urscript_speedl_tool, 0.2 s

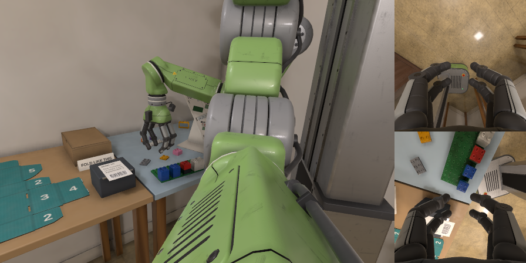R -125 326 750, 0 100 0, 86 0 -51, 37, tips 19 -26 147, 18 27 146, -18 26 146, -18 -26 147. L -2 311 -34, 0 100 1, -98 0 21, 36, tips 19 26 147, 18 -26 146, -18 -26 146, -18 26 147. Base. Camera 467, 1 34 94, 100 -3 0

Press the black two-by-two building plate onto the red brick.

speedl(in_tool([0.000, 0.000, 0.000, 0.00, 0.00, 0.00]), a=5) # right
rq_move(180) # right
set_thumb([0.000, 0.000, 0.000]) # right
set_index([0.000, 0.000, 0.000]) # right
set_middle([0.000, 0.000, 0.000]) # right
set_ring([0.000, 0.000, 0.000]) # right
speedl(in_tool([0.000, 0.000, 0.000, 0.00, 0.00, 0.00]), a=5) # left
rq_move(182) # left
set_thumb([0.000, 0.000, 0.000]) # left
set_index([0.000, 0.000, 0.000]) # left
set_middle([0.000, 0.000, 0.000]) # left
set_ring([0.000, 0.000, 0.000]) # left
set_base([0.000, -0.003, -0.01])
